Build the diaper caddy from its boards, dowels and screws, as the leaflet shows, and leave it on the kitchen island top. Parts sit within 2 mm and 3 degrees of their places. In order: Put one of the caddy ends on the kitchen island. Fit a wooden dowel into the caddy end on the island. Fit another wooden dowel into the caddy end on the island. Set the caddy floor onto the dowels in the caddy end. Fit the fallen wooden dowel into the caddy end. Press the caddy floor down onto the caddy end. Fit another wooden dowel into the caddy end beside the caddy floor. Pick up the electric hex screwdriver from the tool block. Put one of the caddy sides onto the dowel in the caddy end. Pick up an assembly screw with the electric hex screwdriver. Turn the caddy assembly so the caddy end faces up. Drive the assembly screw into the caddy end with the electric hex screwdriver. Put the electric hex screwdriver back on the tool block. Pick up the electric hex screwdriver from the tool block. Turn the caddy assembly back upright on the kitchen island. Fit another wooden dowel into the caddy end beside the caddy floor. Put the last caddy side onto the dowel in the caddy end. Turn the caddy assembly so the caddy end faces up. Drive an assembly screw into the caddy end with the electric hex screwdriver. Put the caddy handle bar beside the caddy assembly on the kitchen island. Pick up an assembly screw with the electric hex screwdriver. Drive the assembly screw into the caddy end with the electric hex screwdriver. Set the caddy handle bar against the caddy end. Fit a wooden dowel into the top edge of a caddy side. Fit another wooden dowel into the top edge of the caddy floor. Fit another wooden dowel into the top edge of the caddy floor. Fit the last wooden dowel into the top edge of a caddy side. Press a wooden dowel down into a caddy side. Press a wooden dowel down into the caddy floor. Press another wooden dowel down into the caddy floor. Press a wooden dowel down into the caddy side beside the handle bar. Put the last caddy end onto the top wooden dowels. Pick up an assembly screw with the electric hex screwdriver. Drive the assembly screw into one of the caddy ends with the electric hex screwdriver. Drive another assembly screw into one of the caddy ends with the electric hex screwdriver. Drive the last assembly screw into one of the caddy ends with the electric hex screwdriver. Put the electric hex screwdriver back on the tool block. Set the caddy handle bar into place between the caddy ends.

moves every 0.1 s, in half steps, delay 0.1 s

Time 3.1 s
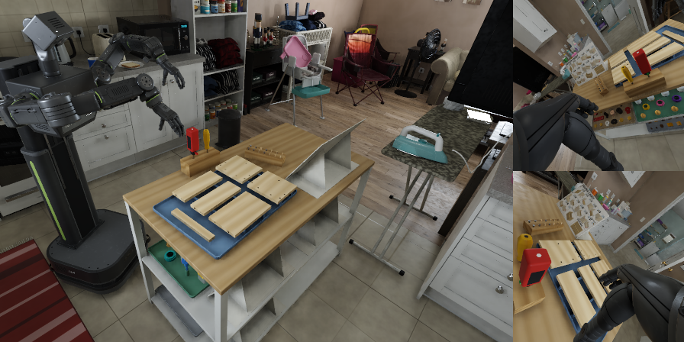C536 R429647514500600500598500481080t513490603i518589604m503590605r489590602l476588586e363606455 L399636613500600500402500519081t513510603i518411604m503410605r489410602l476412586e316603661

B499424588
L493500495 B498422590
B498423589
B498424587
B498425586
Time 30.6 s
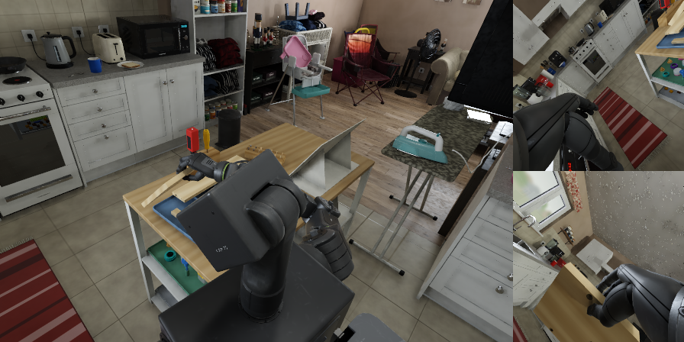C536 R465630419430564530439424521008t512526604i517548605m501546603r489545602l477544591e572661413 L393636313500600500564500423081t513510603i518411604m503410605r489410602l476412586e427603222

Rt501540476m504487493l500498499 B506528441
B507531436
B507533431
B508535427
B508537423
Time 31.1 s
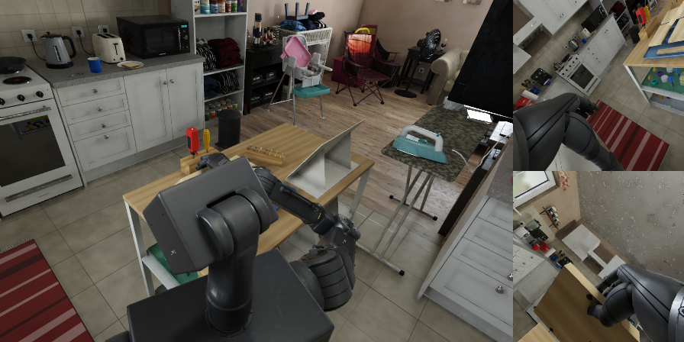C536 R479630422439564546445424534008t512526604i517548605m501546603r489545602l476544591e582661392 L384636337500600500544500410081t513510603i518411604m503410605r489410602l476412586e396603241

B508539420
B509540417
B510541415
B510542413
B509542413
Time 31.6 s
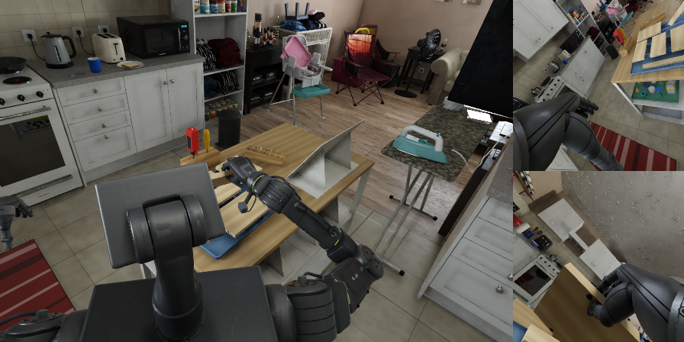C536 R498630422455565562458424549008t512526604i517548605m501546603r489545602l476544591e587661362 L382636369501600500515500401081t513510603i518411604m503410605r489410602l476412586e365603274

B509542413
B510542413
B510542413
B510541415
Rt500540476m504487492r501495498l502499500 B509539417
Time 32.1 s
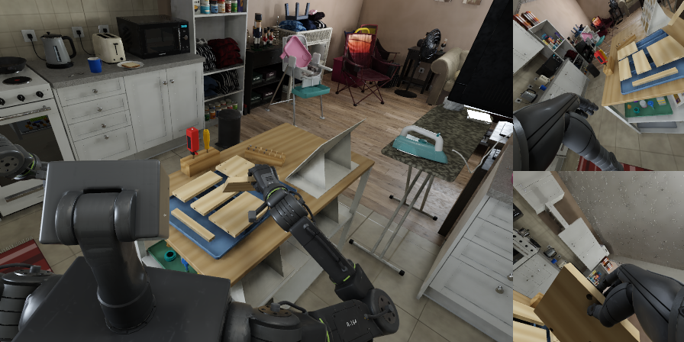C536 R517630416477565573476424560008t512526604i517548605m501546603r489545602l476544591e583661331 L390636401501600500483500401081t513510603i518411604m503410605r489410602l476412586e344603317

B509538420
B508537424
B507535428
B507533432
B507530437
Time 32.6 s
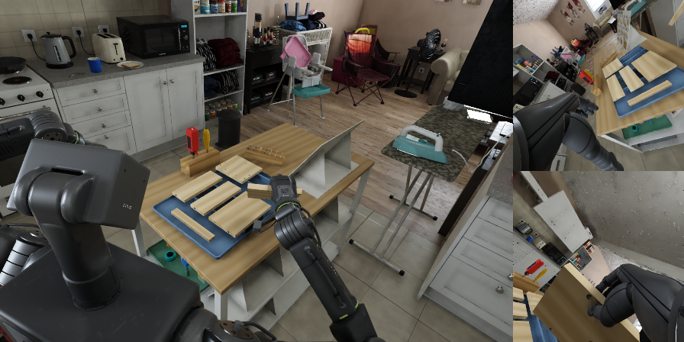C536 R531630406498565576493424564008t512526604i517548605m501546604r489545603l477545591e572661306 L405636426501600500457500410081t513510603i518411604m503410605r489410602l476412586e338603357

B506528443
B505525448
B504522454
B503519461
B502516468
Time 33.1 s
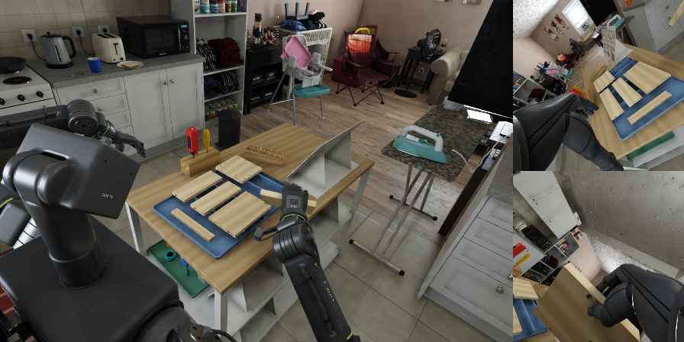C536 R538630397511565576505424565008t512526604i517548605m501546604r489545603l477545591e561661292 L418636440501600500442500419081t513510603i518411604m503410605r489410602l476412586e340603384

B502512475
B502509482
B501505489
Rm503487493r501494497l500497499 B500503496
B500504500
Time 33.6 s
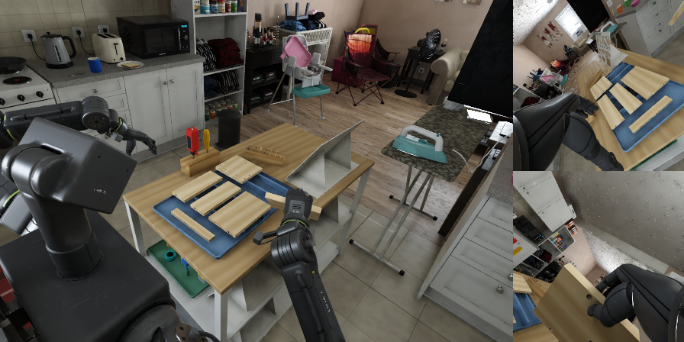C536 R541631394516565575508424564008t512526604i517548605m502546604r490545603l477544591e556661288 L423636444500600500437500422081t513510603i518411604m503410605r489410602l476412586e341603393

Rm502489494 B500510500
Rm498494497l501499499 B500516500
B500523500
Rt501541476m500491496l502499499 B500529500
Rm500490495l502497499 B500536500
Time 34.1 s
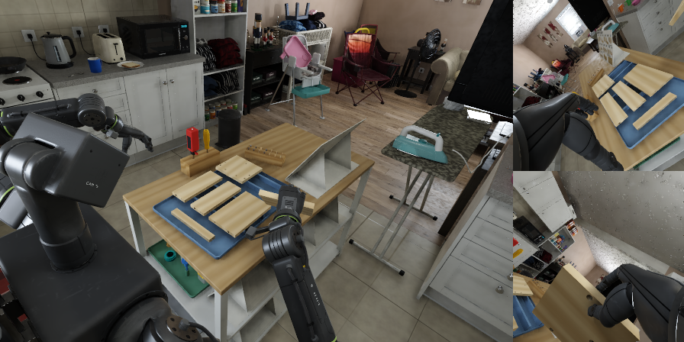C536 R534631400516564575508424564009t511526604i517548605m504547604r490546603l476545591e549661294 L416636450500600500437500422081t513510603i518411604m503410605r489410602l476412586e334603399

B500541500
B500546500
B500551500
B500556500
B500559500
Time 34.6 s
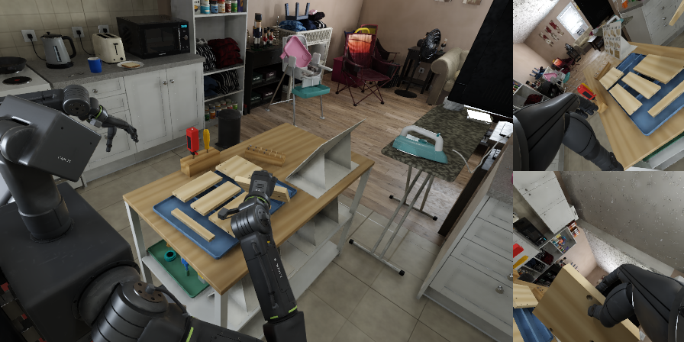C536 R515630416515565575508424564009t511526604i517548605m503547604r490545603l476545591e530661310 L397635465500600500437500422081t513510603i518411604m503410605r489410602l476412586e314603414

B501565497
Rm501489494l503496498 B501567499
B500569501
L477506498 B499570501
Rt503541476m500490495l502497499 L497506498 B500570500
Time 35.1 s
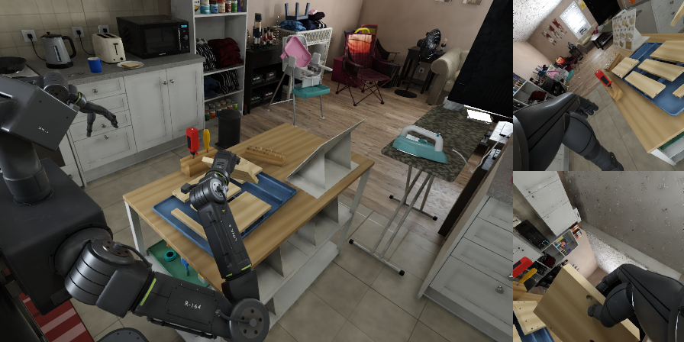C536 R486630437516564575508423564009t511526604i517547605m504547604r490545602l477545591e503661334 L369635488502600500437501422081t513510603i518411604m503410605r489410602l476412586e285602432

L499506494 B500569500
L493504495 B500569500
B500569501
Rm502489494 B500569501
B500567500
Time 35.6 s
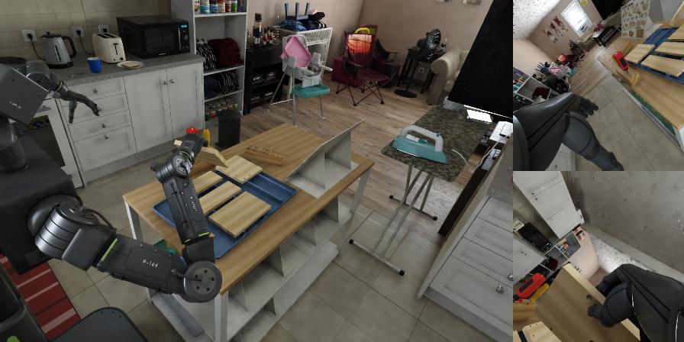C536 R459630461516564575508424564008t511526604i517547605m503547604r490545602l477545591e475661357 L341635511501600500437500422081t513510603i518411604m503410605r489410602l476412586e257602454

L494504491501502503500 B501566498
Ri499477487m499492496 B500562499
B499557500
B499552501
B500547501
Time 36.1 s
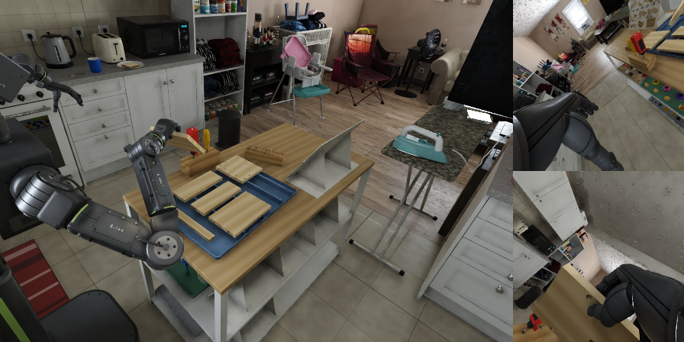C536 R434630480516564575508423564009t512526604i517548605m505547604r490545602l477545591e450660372 L317635530501600500437500422081t513510603i518411604m503410605r489410602l476412586e232601472

B500542500
L497500498 B500537500
B500532500
B500526500
L494498491 B500519500
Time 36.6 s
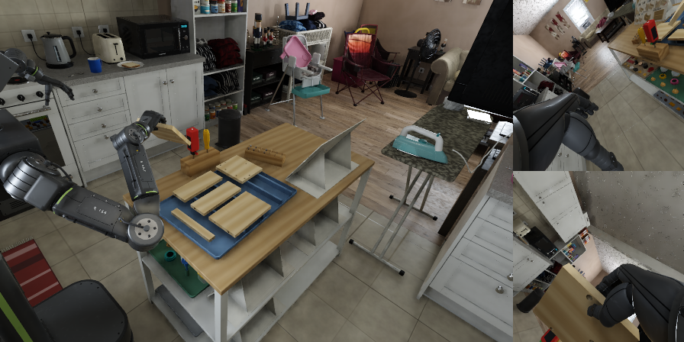C536 R420630493516565575508424564009t511526604i517548605m505547604r490545602l477545591e436660384 L303635543501600499437500422081t513510603i518411604m503410605r489410602l476412586e218601484

B500513500
hold
hold
hold
hold
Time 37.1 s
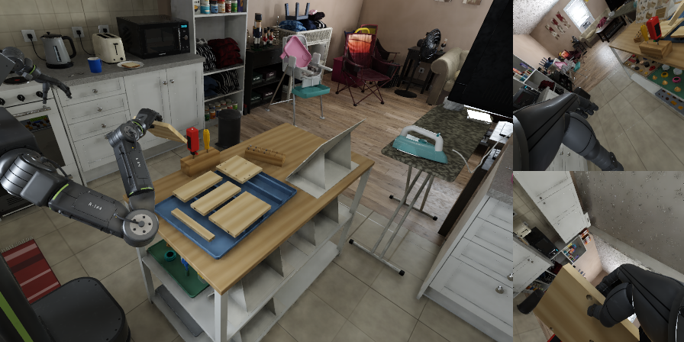C536 R418630495516565575508424564009t511526604i517548605m505547604r490545602l477545591e433660386 L301635545500600499437500422081t513510603i518411604m503410605r489410602l476412586e215601486

hold
hold
Rt503540476m499491495
hold
hold
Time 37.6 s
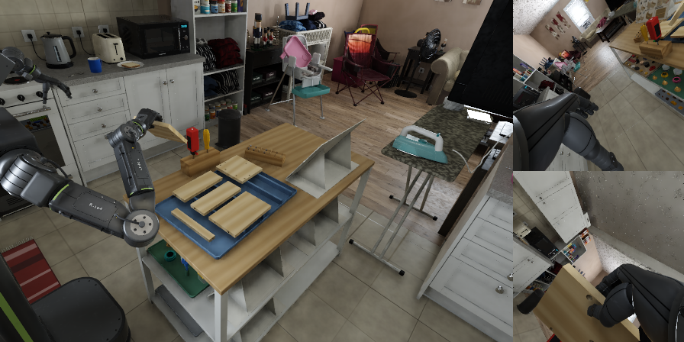C536 R418630495516565575508424564009t512526604i517548605m504547604r490545602l477545591e433660386 L300635545501600499437500422081t513510603i518411604m503410605r489410602l476412586e215602486

R497502493
Rm501490495 B500503496
R498500496 B500507489
R497498498 B501512482
B502516476
